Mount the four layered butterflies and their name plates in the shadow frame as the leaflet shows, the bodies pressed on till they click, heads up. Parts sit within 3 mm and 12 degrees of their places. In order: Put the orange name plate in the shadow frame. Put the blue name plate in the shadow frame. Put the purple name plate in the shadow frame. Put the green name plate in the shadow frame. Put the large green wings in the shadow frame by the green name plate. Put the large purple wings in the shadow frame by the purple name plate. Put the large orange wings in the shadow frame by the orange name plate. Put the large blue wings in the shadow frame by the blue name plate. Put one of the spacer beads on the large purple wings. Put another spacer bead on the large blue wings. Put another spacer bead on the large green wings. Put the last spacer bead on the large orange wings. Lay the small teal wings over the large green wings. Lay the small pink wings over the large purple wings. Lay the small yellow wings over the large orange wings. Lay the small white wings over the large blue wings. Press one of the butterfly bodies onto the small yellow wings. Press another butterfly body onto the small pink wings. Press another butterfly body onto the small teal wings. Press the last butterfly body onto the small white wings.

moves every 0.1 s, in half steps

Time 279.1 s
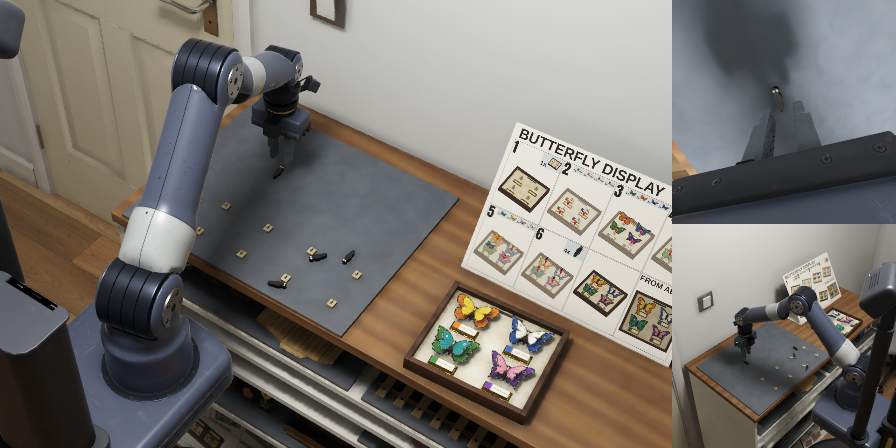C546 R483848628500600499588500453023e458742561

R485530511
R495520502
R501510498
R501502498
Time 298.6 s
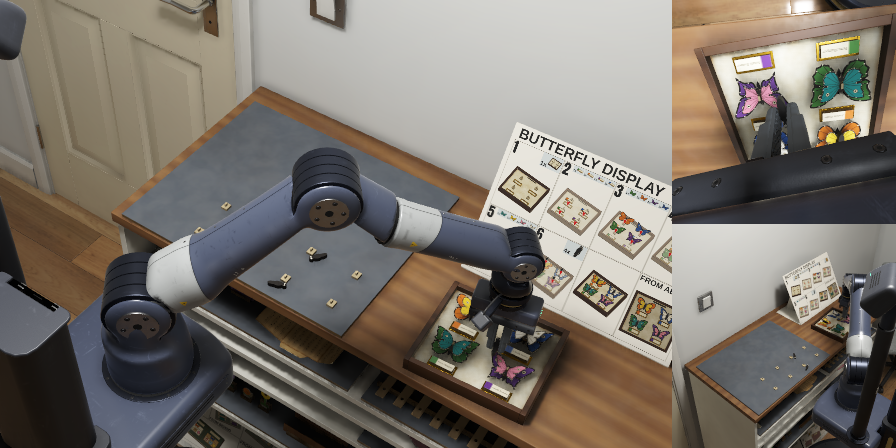C546 R581843505499600499409499541010e505746503

R536516463500530500500
R523520475501514498500
R511516487
R501512496
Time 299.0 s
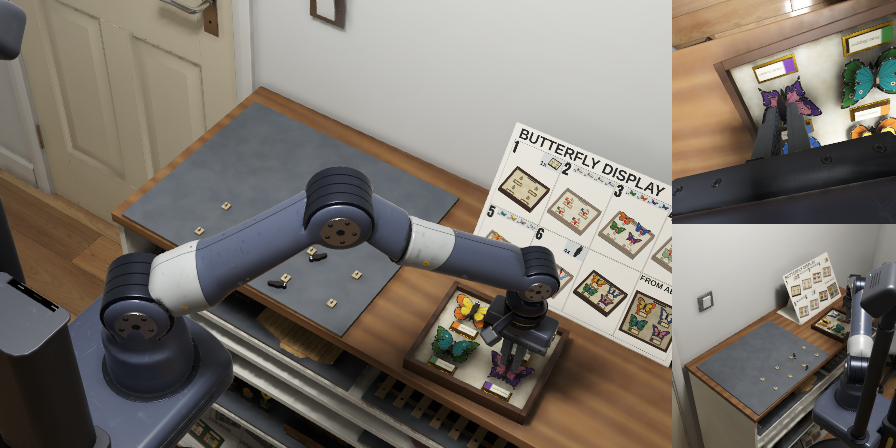C546 R586847501499600499414500550010e510752500

hold
hold
hold
hold
hold
R497498501
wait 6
R497500501
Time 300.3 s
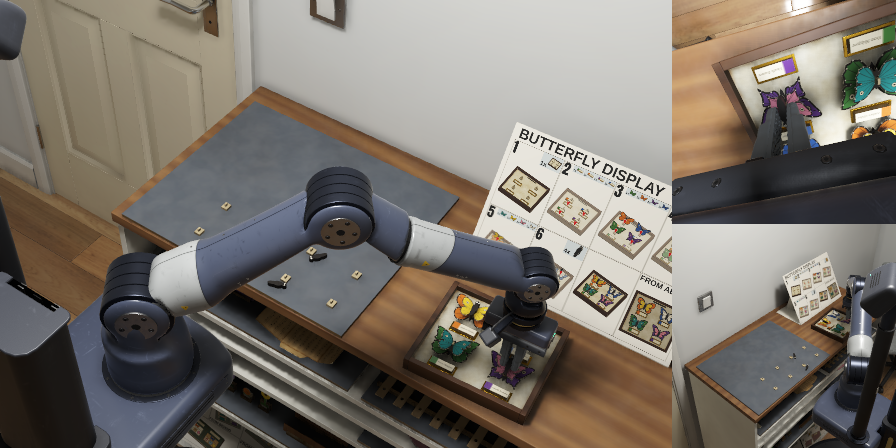C546 R586848501499600499414500550010e510752500

R497504501
R496504500
R496504500
R497504501
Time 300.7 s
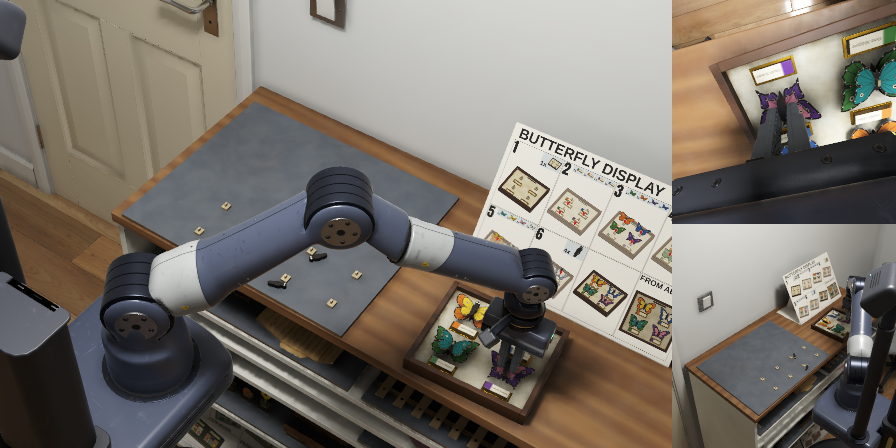C546 R586849501499600499414500550010e510752500

R498504499
R498502499
R498502499
R497504501
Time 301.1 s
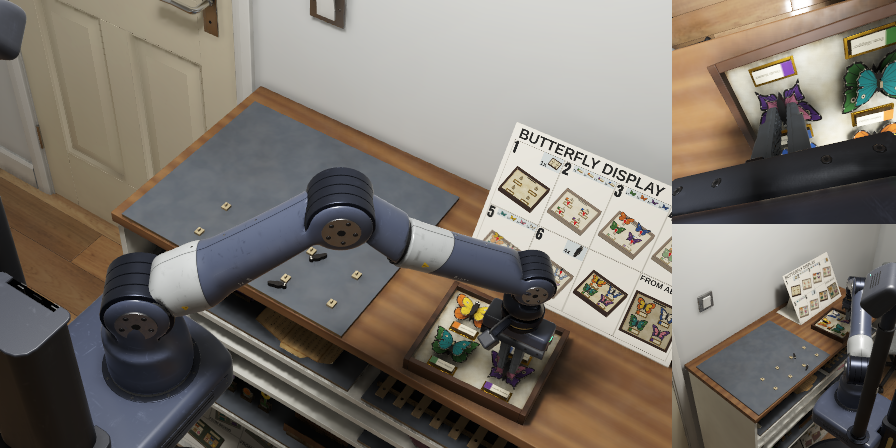C546 R586850501499600499414500550010e510753500

hold
R498500499
R498500499
hold
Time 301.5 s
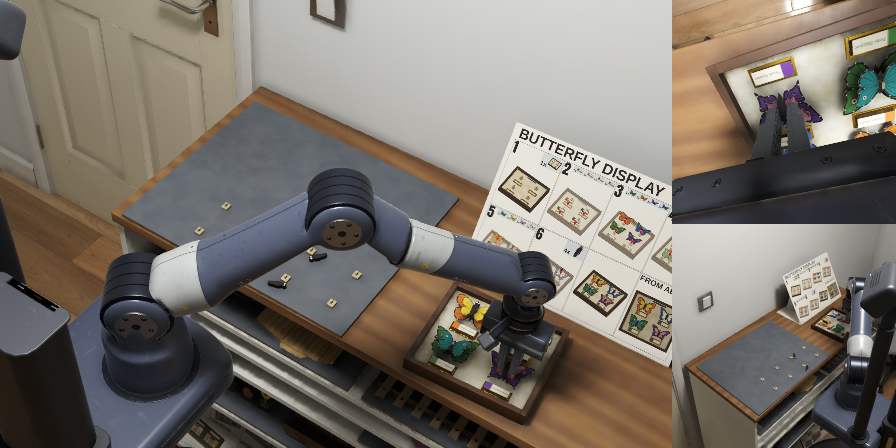C546 R586851501500600499414500550010e510753500

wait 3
R498502499
R498506499
R498506499
R497508501
R497510501
R497512501
hold
R498514499
R498516499
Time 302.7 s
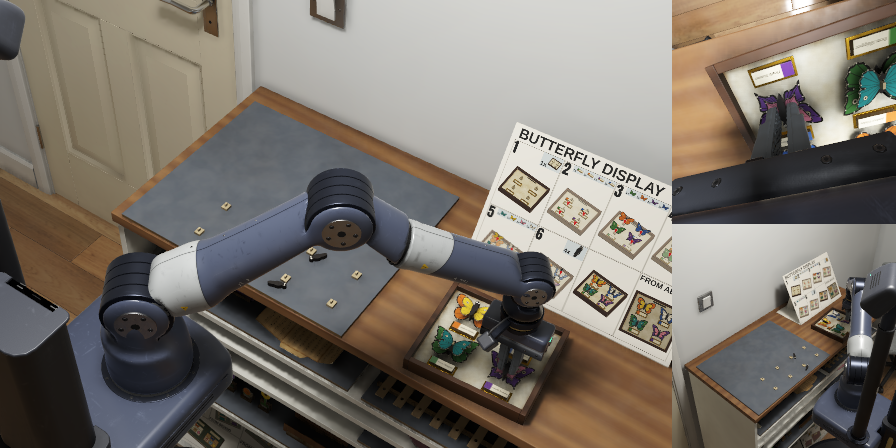C546 R586851501500600499414500550010e510753500

R498518499
hold
R500500500
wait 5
R497500501
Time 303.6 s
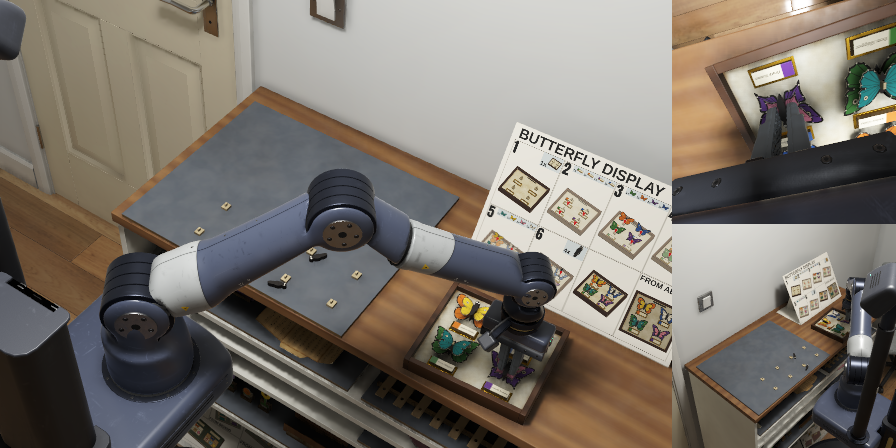C546 R586851501499600499414500550010e510753500

hold
R497498501
hold
hold
R497496501
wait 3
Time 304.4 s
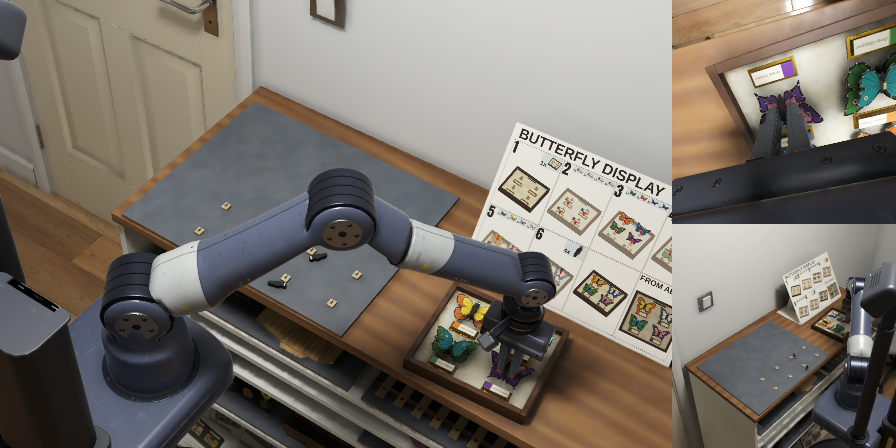C546 R586851501500600499414500550010e510753500

R497494501
hold
R498498499
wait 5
R498498499500500500510
R498498499500502500507
